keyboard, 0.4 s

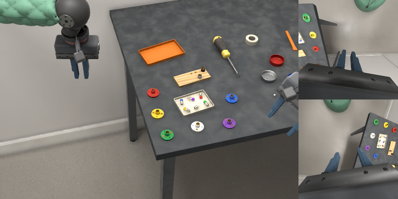R 324 793 662, -30 95 3, -65 -23 72, 54. L -192 817 858, -1 100 0, -100 -1 0, 16. Camera 1019, 0 73 68, 100 0 0

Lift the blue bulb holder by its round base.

R> a16 f54 w90 k4 e12 j13 L> d95 f46 w12 q19
